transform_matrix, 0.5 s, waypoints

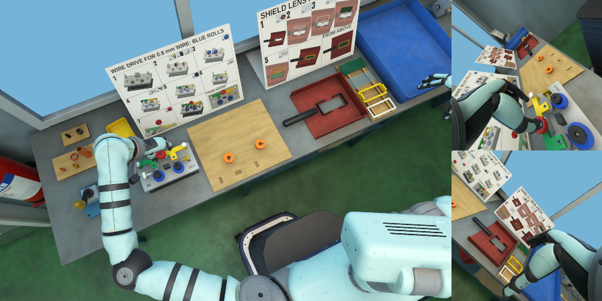R 321 -393 347, 0 0 -100, 100 0 0, 81, tips 13 -10 103, 18 89 104, 3 89 105. L 550 317 163, 0 1 -100, -22 98 1, 27, tips 13 -12 104, 12 -66 105, 5 -37 62. Base. Camera 243 240 966, 28 -13 -95, -42 -91 0
right matrix: -0.002 1.000 -0.001 0.321 1.000 0.002 0.000 -0.393 0.000 -0.001 -1.000 0.347; gripper: 0.081; thumb: 0.013 -0.010 0.103; index: 0.018 0.089 0.104; middle: 0.003 0.089 0.105
left matrix: -0.975 -0.221 0.003 0.550 -0.221 0.975 0.008 0.317 -0.005 0.007 -1.000 0.163; gripper: 0.027; thumb: 0.013 -0.012 0.104; index: 0.012 -0.066 0.105; middle: 0.005 -0.037 0.062
base: 0.000 0.000 0.000

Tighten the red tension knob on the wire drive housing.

right matrix: -0.002 1.000 0.000 0.320 1.000 0.002 0.000 -0.392 0.000 0.000 -1.000 0.347
left matrix: -0.800 -0.600 -0.002 0.462 -0.600 0.800 -0.009 0.273 0.007 -0.006 -1.000 0.210; gripper: 0.040; thumb: 0.013 -0.003 0.104; index: 0.012 -0.076 0.105; middle: 0.005 -0.036 0.062
